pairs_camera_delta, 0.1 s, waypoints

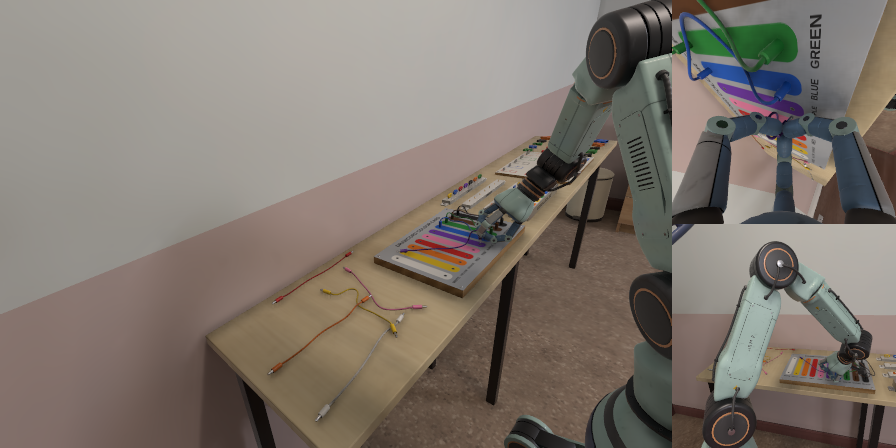R 384 32 901, -55 71 44, 12 59 -79, 4, tips 0 -11 133, 6 4 132, -10 6 133. Base. Camera 495, -9 -90 -42

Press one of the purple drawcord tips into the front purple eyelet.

position x=+1 y=+8 z=+3 rotation rx=+3.3 ry=+0.5 rz=-1.9 grip=-4 thumb thumb_x=+0 thumb_y=+7 thumb_z=-6 index index_x=+0 index_y=-1 index_z=+0 middle middle_x=+7 middle_y=-8 middle_z=-7 | base forward=+0 left=+0 turn_left=+0.0
